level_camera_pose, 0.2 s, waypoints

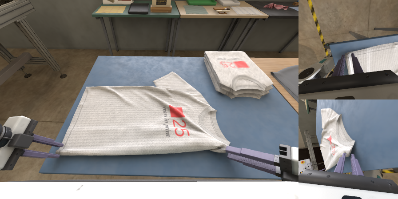R 295 446 98, -63 64 44, 42 76 -50, 22. L -342 450 108, 19 98 8, -1 -8 100, 26. Base. Head 0 53. Camera 484, 0 80 61, 100 0 0
R574612274437564544542576450022 L414613277519598508499492600026 B500500500 E500500

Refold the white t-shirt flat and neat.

R577611273437564544542576450025 L414610277519598505499495600029
